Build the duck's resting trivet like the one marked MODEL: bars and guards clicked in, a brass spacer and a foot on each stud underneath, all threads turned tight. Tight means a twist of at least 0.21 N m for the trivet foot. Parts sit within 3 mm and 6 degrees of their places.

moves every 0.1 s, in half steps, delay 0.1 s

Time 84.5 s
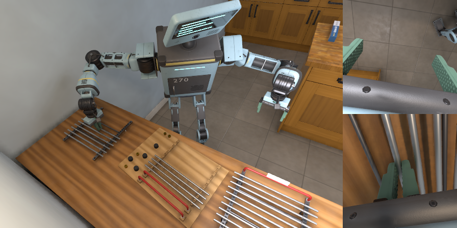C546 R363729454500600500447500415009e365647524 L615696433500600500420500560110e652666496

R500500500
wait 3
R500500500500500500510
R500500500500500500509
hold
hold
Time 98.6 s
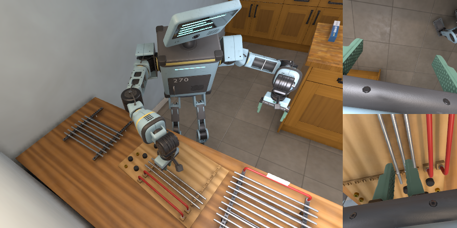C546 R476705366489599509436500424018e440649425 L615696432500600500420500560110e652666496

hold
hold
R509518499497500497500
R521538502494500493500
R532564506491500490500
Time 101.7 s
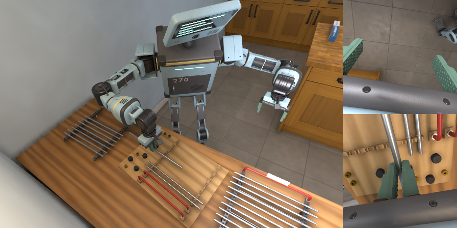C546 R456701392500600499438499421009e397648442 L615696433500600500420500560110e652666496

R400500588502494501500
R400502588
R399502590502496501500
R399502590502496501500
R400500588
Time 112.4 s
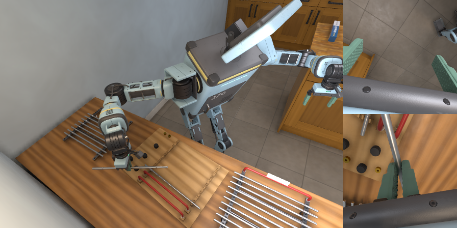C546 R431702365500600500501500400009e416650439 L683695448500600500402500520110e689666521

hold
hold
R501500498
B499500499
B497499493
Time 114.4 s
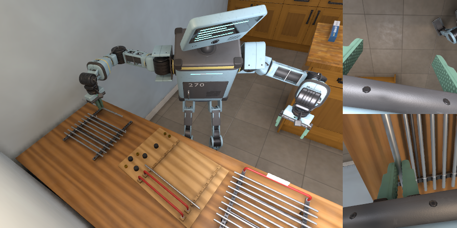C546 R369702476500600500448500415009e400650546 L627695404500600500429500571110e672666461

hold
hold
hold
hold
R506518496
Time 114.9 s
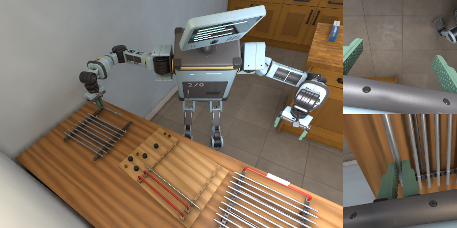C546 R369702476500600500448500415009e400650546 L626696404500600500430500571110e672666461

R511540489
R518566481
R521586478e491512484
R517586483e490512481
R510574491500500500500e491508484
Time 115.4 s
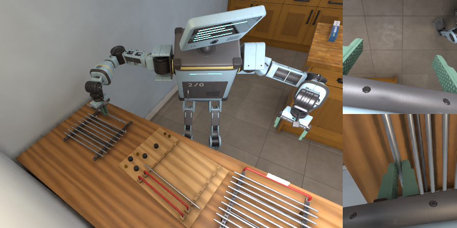C546 R373718472500600501448500415009e399651544 L626696404500600500430500571110e672667461

R503556497
R501538498
R500528500
R502524501
R499510502
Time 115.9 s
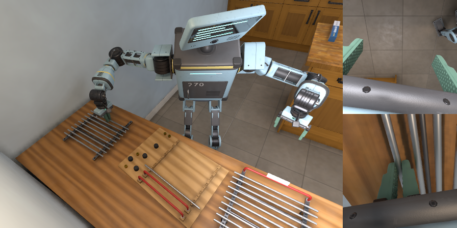C546 R374729472500600500448500415009e397652541 L626696404500600500430500571110e672666461

R499504502
R499502502
hold
hold
R500500500
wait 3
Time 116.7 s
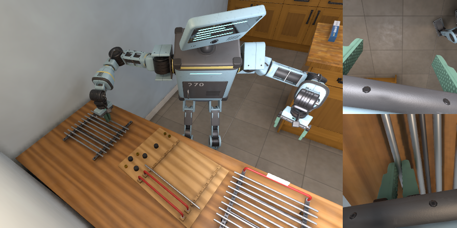C546 R374729471500600500448500415009e397651540 L626696404500600500430500571110e672666461

R500500500500500500510
R500500500500500500509
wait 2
R500498500
R500482500
R500460500
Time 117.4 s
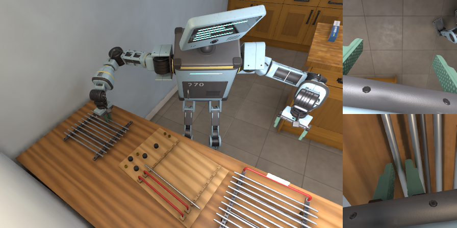C546 R374729471500600500448500415018e397651541 L626696404500600500430500571110e672666461

R514436486
R531422465502502501500e494496489
R552436437e481502461
R568462413501504503500e470498433
R578478403503504503500e467498414
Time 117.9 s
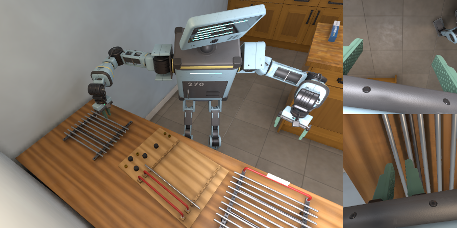C546 R382713461499600501447500415018e394650534 L626696404500600500430500571110e672666461

R579480402501504503500
R578482403502504501500
R579482406503504503500
R580486404503504503500
R578486403501504503500
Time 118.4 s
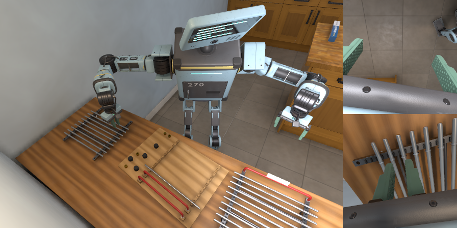C546 R402708438496600503443500418018e388649510 L626696404500600500430500571110e672666461

R578488403501504503500
R578492403501504503500e520488375
R580494402501504503500
R580494402501504503500
R580498404
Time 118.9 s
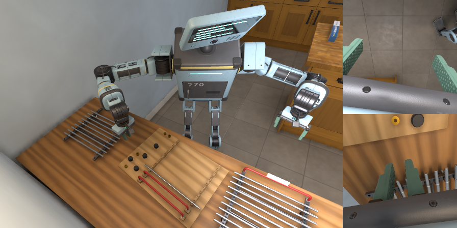C546 R423705411493600505440500420018e392647476 L626696404500600500430500571110e672666461

R578498403501502503500
R578500403501502503500
R580502402501502503500
R580502402501504503500e592494405
R578502403
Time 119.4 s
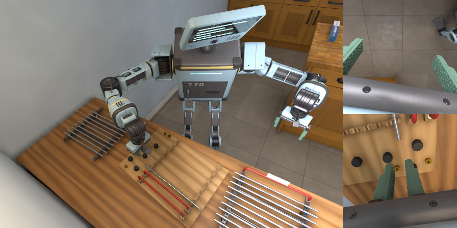C546 R445705384491599508438501421018e411647445 L626696404500600500430500571110e672666461

R575502407499502502500
R570506411499502502500
R558504426499502502500
R542502447
R520502469499500502500
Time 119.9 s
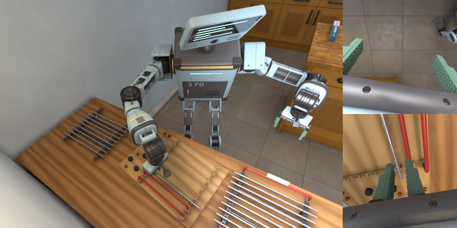C546 R466706359489599510436501423018e445647424 L626696404500600500430500571110e672666461

hold
R499500497
hold
R500500500
R506512502496500499500
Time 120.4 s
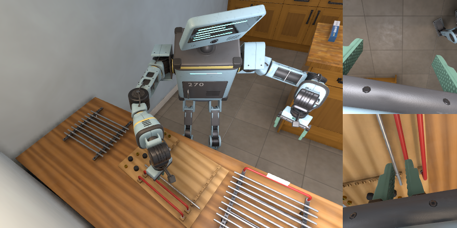C546 R468706356489599509436500423018e448647423 L626696404500600500430500571110e672666461

R514530503493500495500
R526554504491500490500
R539576504488500487500
R535588505490500488500
R525586503493500491500
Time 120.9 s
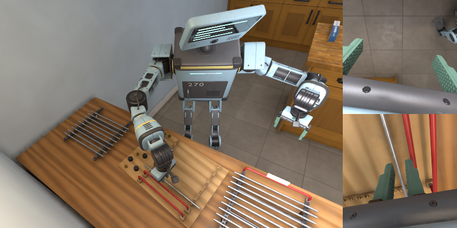C546 R473717357495600503436499423018e444653424 L626696404500600500430500571110e672666461

R515570501
R504550500
R500526500
hold
R500500500
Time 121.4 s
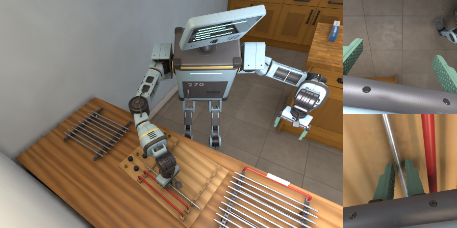C546 R477733357499600500436499423018e445662425 L626696404500600500430500571110e672666461

hold
R500500500500500500482
hold
R499500497
hold
hold
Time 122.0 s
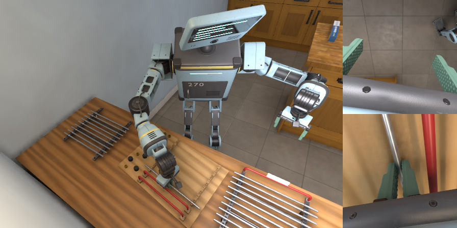C546 R477733357499600500436499423009e445662425 L626696404500600500430500571110e672666461

R498484499
R498460499
R500426500
R501396503
R487386517
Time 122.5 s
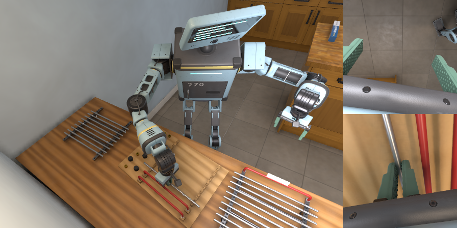C546 R476725357499600499436499423009e443658425 L626696404500600500430500571110e672666461

R469396537
R448428562501498498500
R432462583501496498500e397476561
R422486597e394486575
R419496600502496501500
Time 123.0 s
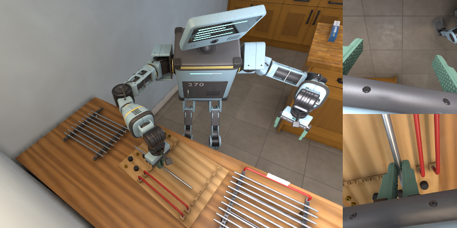C546 R464702372499600499437498422009e418645438 L626696404500600500430500571110e672667461

R420500598
R420500598502496501500
R419500600
R419500600503496499500
R419502600503496499500
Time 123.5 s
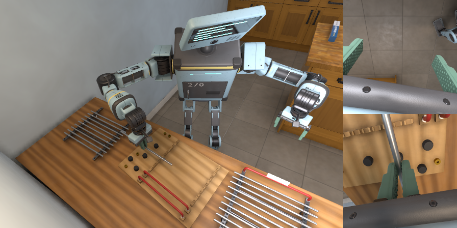C546 R442701399499600499440499420009e397646465 L626696404500600500430500571110e672666461

R420502598502496501500
R420502598
R420500598500496500500
R420500598
R420502596502498501500
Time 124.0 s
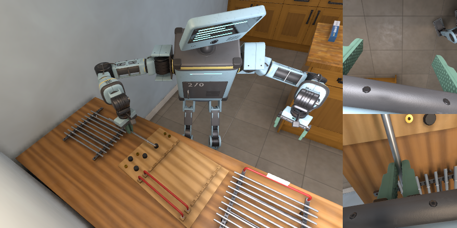C546 R420701426500600499443499418009e388648499 L626696404500600500430500571110e672666461

R420502596502498501500
R420500596502496501500e514510619
R421500598
R422500597500498500500
R420502598500498500500
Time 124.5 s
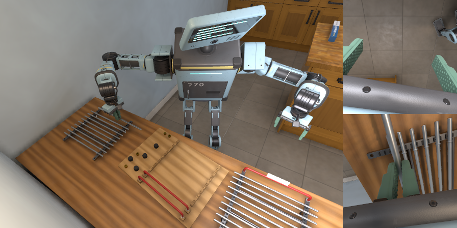C546 R399701453500600500445499417009e393650532 L626696404500600500430500571110e672666461

R420502596502498501500e540508586
R423500595502498501500e540510573
R424500591500496500500e538506562
R436500576e531502546
R456502554e520500527
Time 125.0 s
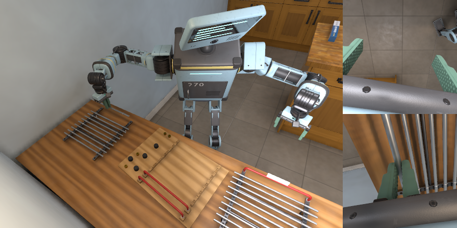C546 R378702478500600499447500415009e404651551 L626695404500600500430500571110e672666461

R477502527
R492500510
hold
hold
R501498498
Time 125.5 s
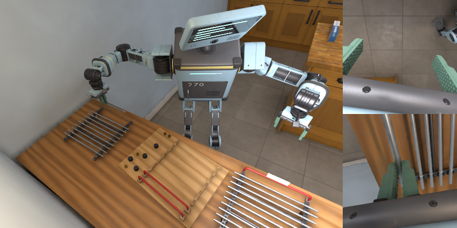C546 R373702484500600500447500415009e405651553 L626696404500600500430500571110e672666461

hold
hold
R501500498
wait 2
R505516493
R510538485
R516566476e491510486
R519584473e488516480
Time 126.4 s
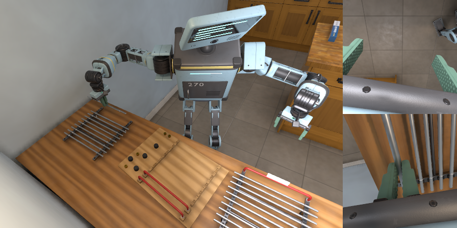C546 R374706482500600500447500415009e404651552 L626696404500600500430500571110e672666461

R515584478500500500500e486508480
R509572486e489508483
R504552495
R502538501
R500528500
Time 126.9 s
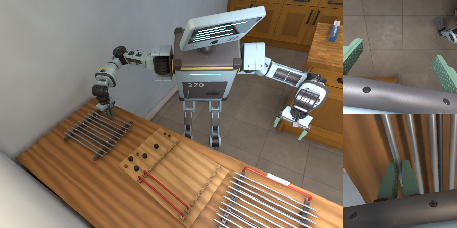C546 R378727477500600500447500415009e401654547 L626696404500600500430500571110e672667460

R500524500
R500508500
R500502500
R497500501
hold
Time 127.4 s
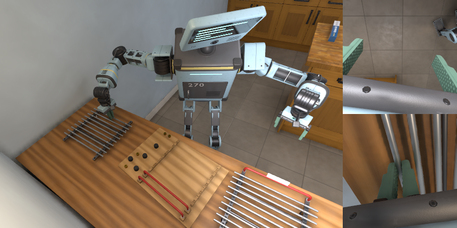C546 R378729477500600500447500415009e401654547 L626696404500600500430500571110e672667460

R498500499
hold
R498500499500500500510
R498500499500500500509
R500500500
hold
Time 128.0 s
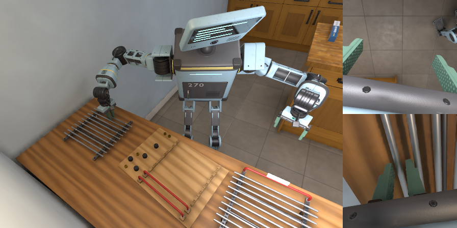C546 R378730477500600500447500415018e401654547 L626696404500600500430500571110e672667460

R500496500
R500480500e503506503
R500466500
R500476500
hold
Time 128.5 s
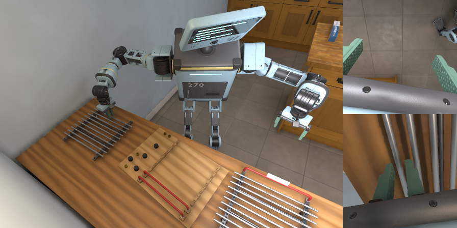C546 R378726477500600500447500415018e401654548 L626696404500600500430500571110e672667460

hold
R500500500
hold
R501500503
hold
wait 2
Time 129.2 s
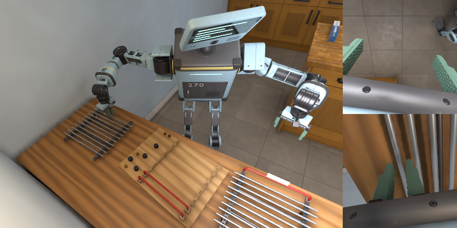C546 R378725477500600500447500415018e402654548 L626696404500600500430500571110e672667460

R489500483500500500482
R478500464
R464500439
R454500424e459502422
R449500416e463500413
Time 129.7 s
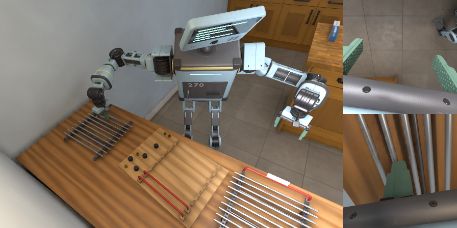C546 R372725468500600500447500415000e397653540 L626696404500600500430500571110e672667460

R448500413e468492406
R451502417e474492406
R454498420499500502500
R462498438
R473504458
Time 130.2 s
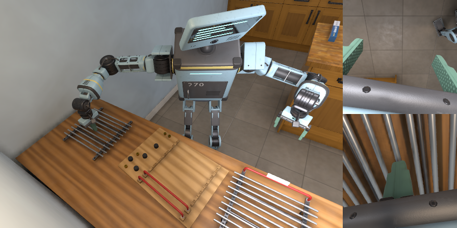C546 R358725445500600501447501415000e389652515 L626696404500600500430500571110e672666461

R486528480
R496546494
R499538502
R499534504
R499510504
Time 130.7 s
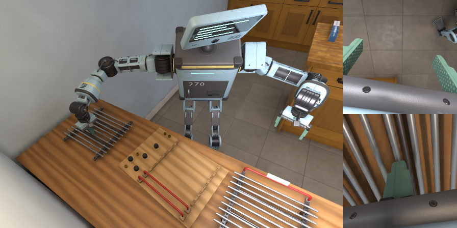C546 R356727441499600499447499415000e388651507 L627696404499600500430500571110e672666461

R496488499
R484484479
R476492461
R484522470
R494546489
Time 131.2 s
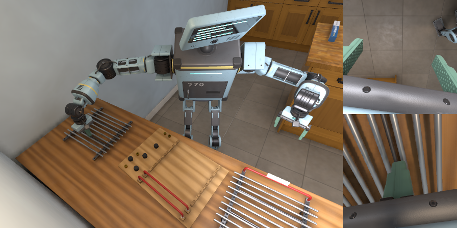C546 R352727436500600500447500415000e388650500 L626696404500600500430500571110e672666461

R497538501
R497534501
R497512501
R494488498
R483484478
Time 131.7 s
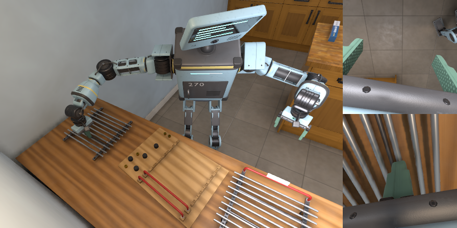C546 R352727435500600500447500415000e388650499 L626696404500600500430500571110e672666461

R478492462
R484522468
R494546489e503502469
R497538501
R497534503
